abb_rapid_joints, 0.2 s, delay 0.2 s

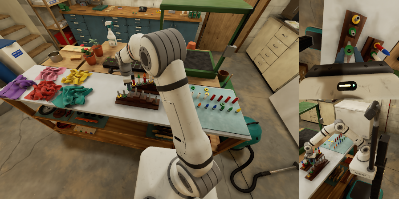R joints -38 35 90 0 55 -71, 520 361 156, -1 0 -100, 95 32 0, 29. Torso joints 562. Base. Camera -1 159 707, 62 7 -79, 11 -99 0
MoveAbsJ [-38.0,34.8,89.9,0.5,55.4,-70.6], vmax, fine, tool0;
g_MoveTo 28.6;
Set_torso [562.2];
Set_base [0.0,0.0,0.0];

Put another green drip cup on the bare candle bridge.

MoveAbsJ [-38.0,38.1,91.8,0.5,50.2,-70.7], vmax, fine, tool0;
g_MoveTo 0.0;
Set_base [0.1,0.0,0.0];
